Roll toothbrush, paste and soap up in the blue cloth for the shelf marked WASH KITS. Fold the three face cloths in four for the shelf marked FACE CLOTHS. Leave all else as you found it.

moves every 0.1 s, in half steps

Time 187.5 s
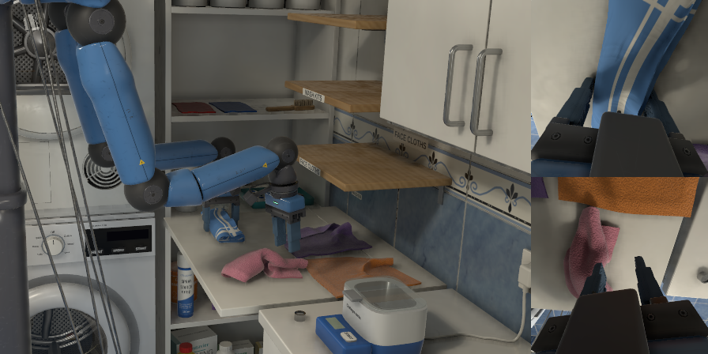C514 R522647656510599504558498419044e444603622 L477668748500600500595500531073e402605720

L500500500500500500497
hold
L500498500500500500497
hold
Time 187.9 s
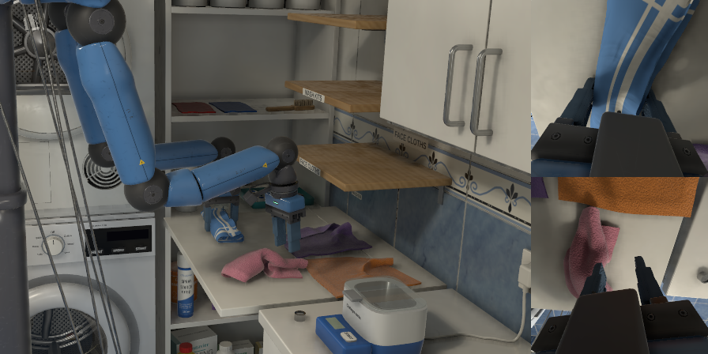C514 R522647656510599504558498419044e444603622 L477668748500600500595500531067e402605720

L500500500500500500497
hold
L500500500500500500497
hold
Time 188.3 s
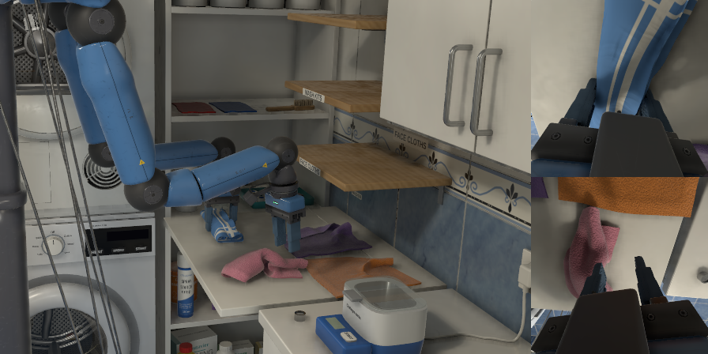C514 R522647656510599504558498419044e444603622 L477668748500600500595500531061e402605720

L500500500500500500497
hold
L500500500500500500497
hold
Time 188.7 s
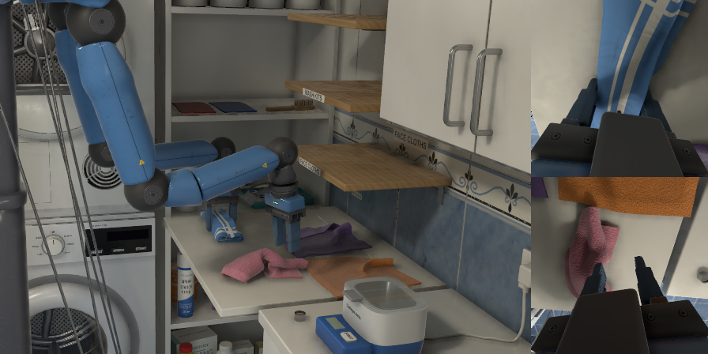C514 R522647656510599504558498419044e444603622 L477667748500600500595500531058e402605720

L500500500501500498497
hold
hold
hold
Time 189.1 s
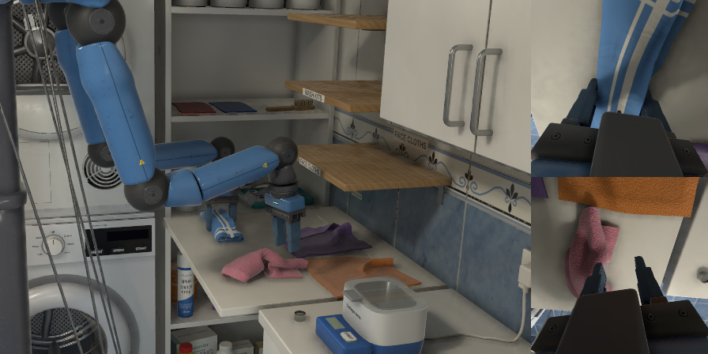C514 R522647656510599504558498419044e444603622 L477667748500600500595500531058e402605720

hold
hold
hold
L500496500
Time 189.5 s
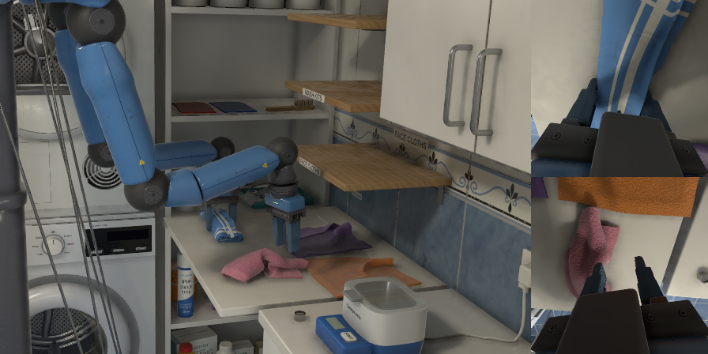C514 R522647656510599504558498419044e444603622 L477667748500600500595500531058e402605720

L500490500
L501482498
L501474496
L501468496
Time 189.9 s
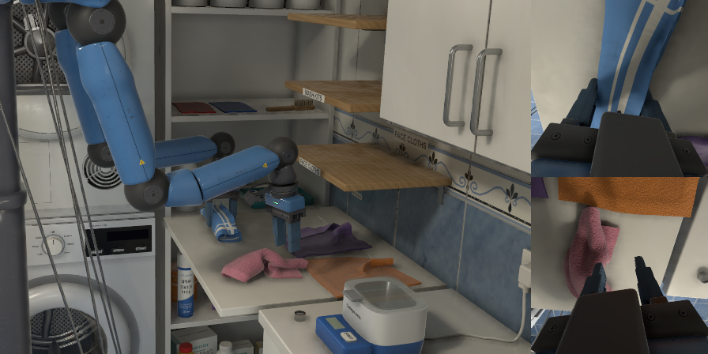C514 R522647656510599504558498419044e444603622 L477663747501600500595499531058e401605720

L499468496
L499470496
L499472497
L501478498
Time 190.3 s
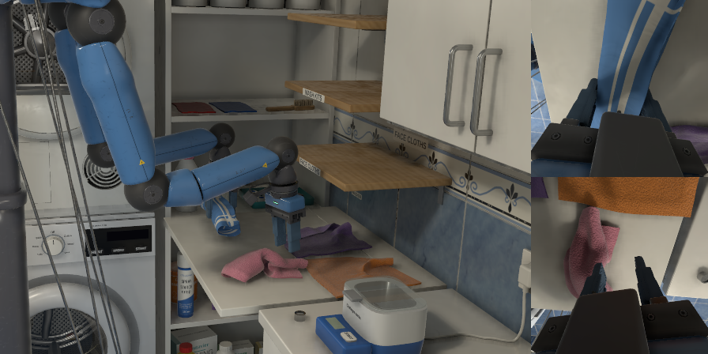C514 R522647656510599504558498419044e444603622 L477657747501600500595499531058e401605719

L501486498
L501492498
hold
hold
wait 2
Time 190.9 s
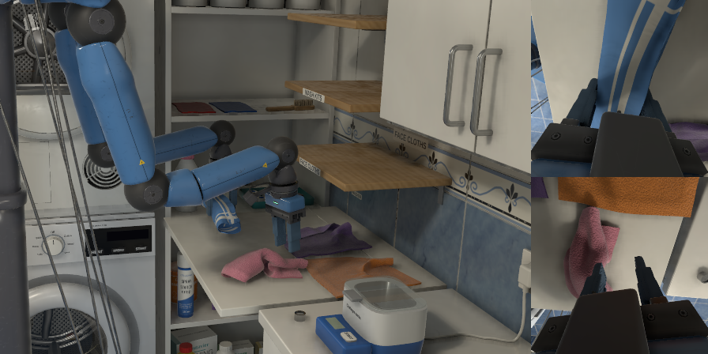C514 R522647656510599504558498419044e444603622 L477655746500600500595499531058e402605719

L500498500500504500500
L501496496500510500500
L504492493500520500500
L505490491502526501500
